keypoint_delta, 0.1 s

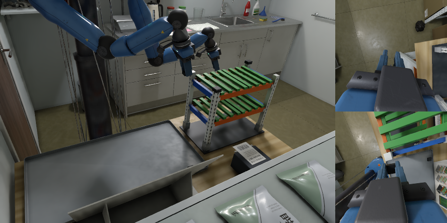R 103 404 917, 25 95 16, 38 6 -92, 25. L 329 557 1340, 38 92 8, 15 2 -99, 22. Base. Camera 730, 3 56 83, 100 -5 0

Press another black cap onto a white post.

R520488513502504469485500516 L500500500 B500500500
